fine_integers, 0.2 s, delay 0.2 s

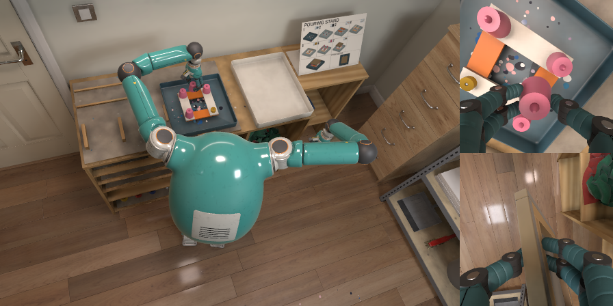R 302 -528 -14, 0 0 -100, 96 27 0, 8, tips 0 -13 144, 12 13 145, -12 11 146. L 509 146 153, 0 1 -100, 65 76 0, 27, tips 0 22 145, 12 -23 146, -12 -22 146. Base. Camera -543 93 1476, 46 -10 -88, 3 -99 13
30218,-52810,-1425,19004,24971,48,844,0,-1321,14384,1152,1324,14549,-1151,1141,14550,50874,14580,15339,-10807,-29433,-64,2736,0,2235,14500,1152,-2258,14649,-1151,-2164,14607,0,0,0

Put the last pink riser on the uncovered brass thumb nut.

30227,-52818,-1387,18987,24952,53,35,0,595,13460,1152,-418,13809,-1151,-163,13951,47150,3759,13482,-10799,-29428,15,1259,0,641,13903,1151,-956,14254,-1152,-913,14231,6,-15,0
